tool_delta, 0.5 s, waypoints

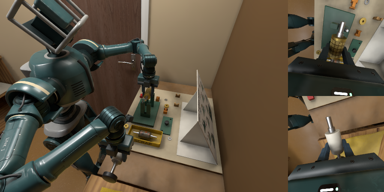R -87 539 304, 0 100 0, 96 0 -26, 39. L 33 539 689, 0 100 0, 97 0 -26, 39. Base. Camera 715, 1 63 78, 100 -2 0

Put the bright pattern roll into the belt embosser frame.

R500499499500500499492 L499500518500501500490 B499500500
